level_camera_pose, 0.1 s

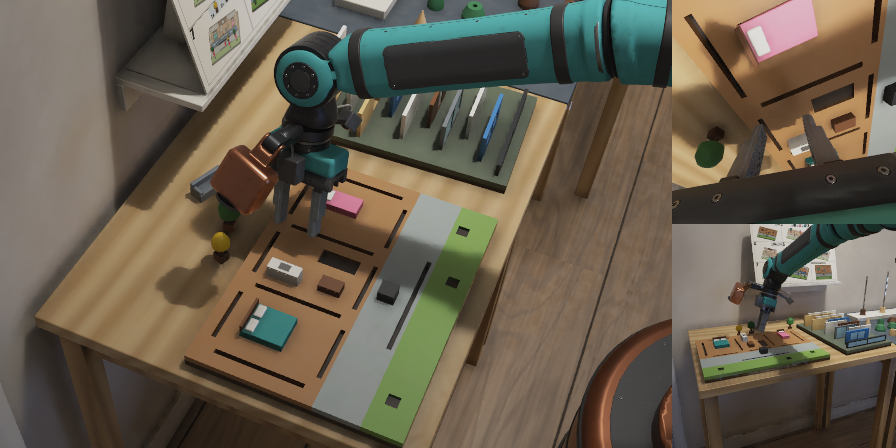R -6 1010 886, -7 95 -31, 86 -10 -51, 44. Camera 1830, 4 75 66, 100 -5 0
R499752471493595469586490449044

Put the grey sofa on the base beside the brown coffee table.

R488755485489598483579498439044
